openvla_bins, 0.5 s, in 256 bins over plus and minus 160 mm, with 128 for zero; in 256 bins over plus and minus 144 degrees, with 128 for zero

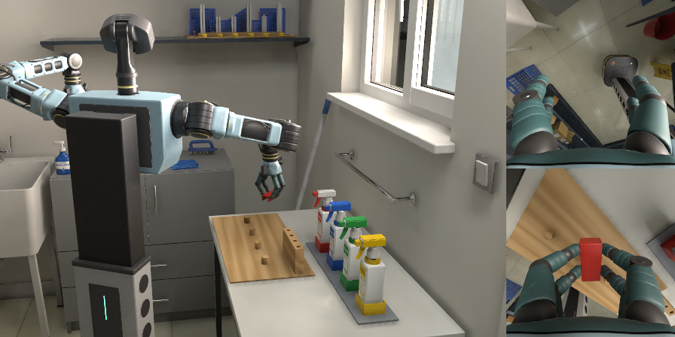R 67 96 2099, 2 96 29, 82 15 -56, 23, tips 19 -19 130, 19 20 131, -19 20 131, -19 -19 131. L -686 -194 2112, 1 96 28, 95 8 -30, 112, tips 19 66 131, 19 -66 131, -19 -66 131, -19 66 131. Base. Camera 840, 0 -96 -28

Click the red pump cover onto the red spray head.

195 88 50 128 145 133 18 128 128 128 128 128 128 128 128 128 128 128 128 128 128 128 128 128 128 255 128 128 128 128 128 128 128 128 128 128 128 128 128 128 128
